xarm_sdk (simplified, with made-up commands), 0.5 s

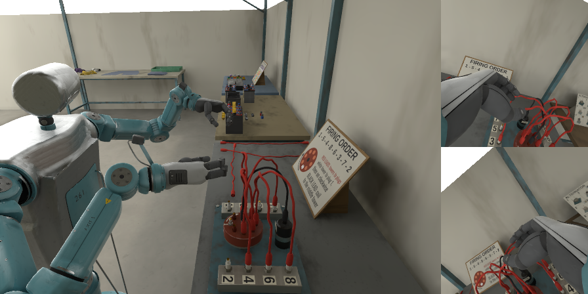R 573 -136 393, 52 84 -16, 85 -52 7, 29, tips 15 25 124, 21 69 125, 4 69 125. L 594 166 392, 31 -82 -47, -94 -32 -6, 29, tips 15 -25 124, 21 -69 126, 4 -69 125. Base. Camera 600 -731 699, -1 91 -41, 100 1 -2
right.set_servo_cartesian([572.9, -136.1, 393.2, 156.5, -79.8, 82.0])
right.set_gripper_position(258)
right.move_thumb(15.3, 24.9, 124.3)
right.move_index(20.8, 68.8, 125.2)
right.move_middle(3.6, 69.1, 125.1)
left.set_servo_cartesian([594.5, 166.2, 392.0, -172.4, -61.6, -77.9])
left.set_gripper_position(258)
left.move_thumb(15.1, -24.6, 124.0)
left.move_index(21.4, -68.8, 125.6)
left.move_middle(3.9, -68.7, 125.4)
base.move(0.0, 0.0, 0.0)

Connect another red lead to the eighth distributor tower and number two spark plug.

right.set_servo_cartesian([572.9, -135.7, 393.3, 156.5, -79.8, 81.9])
right.move_thumb(15.5, 24.5, 124.3)
right.move_index(20.8, 68.7, 125.2)
right.move_middle(3.6, 69.8, 125.1)
left.set_servo_cartesian([594.4, 166.7, 392.0, -172.3, -61.6, -77.9])
left.set_gripper_position(257)
left.move_thumb(15.3, -24.7, 124.0)
left.move_index(21.4, -68.7, 125.5)
left.move_middle(3.9, -68.1, 125.3)
base.move(-36.3, 142.3, -8.2)
